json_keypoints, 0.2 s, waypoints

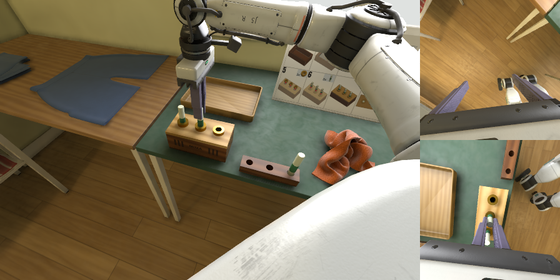R 519 -225 944, 0 0 -100, -66 75 0, 17. L 399 300 1013, 0 0 -100, 0 -100 0, 128. Base. Head -30 48. Camera 138 -40 1291, 58 -34 -74, -50 -87 0
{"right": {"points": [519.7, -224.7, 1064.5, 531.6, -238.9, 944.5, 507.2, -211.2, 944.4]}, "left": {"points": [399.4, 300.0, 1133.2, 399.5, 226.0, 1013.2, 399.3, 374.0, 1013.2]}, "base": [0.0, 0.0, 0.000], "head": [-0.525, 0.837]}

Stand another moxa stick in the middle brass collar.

{"right": {"points": [519.5, -224.9, 1056.4, 529.7, -236.7, 936.5, 509.1, -213.4, 936.4]}, "left": {"points": [399.5, 299.8, 1133.4, 399.5, 225.7, 1013.5, 399.4, 373.7, 1013.4]}, "base": [0.2, 0.1, 0.000]}
